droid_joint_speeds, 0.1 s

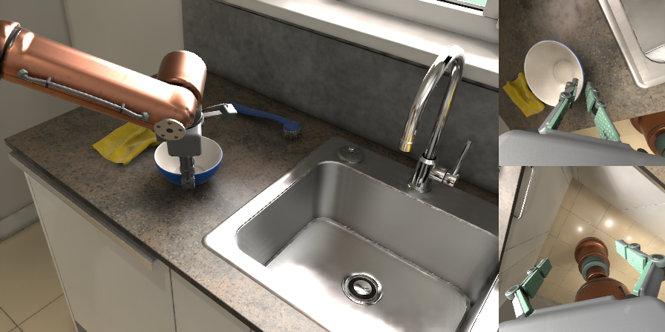R joints 107 40 -73 83 -72 97 -112, 511 14 1150, 0 0 -100, 0 -100 0, 138. L joints 24 112 -42 100 91 -68 9, 410 761 978, 0 29 -96, -1 -96 -29, 20. Torso joints 389. Camera 443 2 1580, 10 79 -61, 99 -9 4

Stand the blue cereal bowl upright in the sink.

[0.00, 0.01, 0.00, 0.01, 0.00, 0.00, 0.00, 0.00, 0.00, 0.01, 0.00, 0.02, 0.00, 0.01, 0.02, 1.00, 0.000]
